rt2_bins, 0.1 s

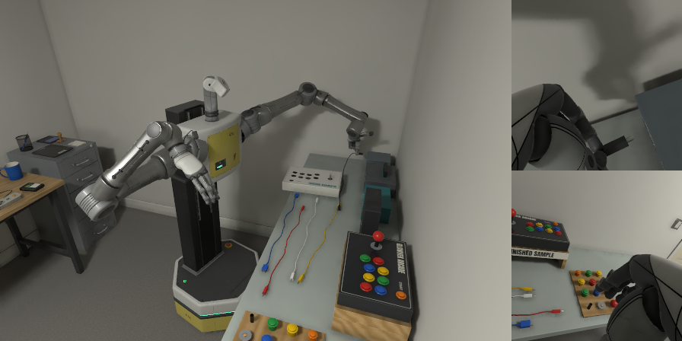R 381 -380 334, 18 18 -97, 94 -33 12, 104, tips 9 -10 133, 25 112 135, 7 113 135, -11 113 131. L 511 734 93, 14 10 -98, 50 -86 -2, 0, tips 18 -42 122, 19 -59 124, 7 -48 73, -11 -45 65. Base. Camera 1081 -1024 904, -53 71 -47, 80 60 -1

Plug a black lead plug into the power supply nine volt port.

0 128 128 128 128 128 128 0 128 128 128 128 128 128 128 128 128 128 128 128 128 132 119 129 129 120 255 128 128 128 128 128 128 128 128 128 128 128 128 128 128 128
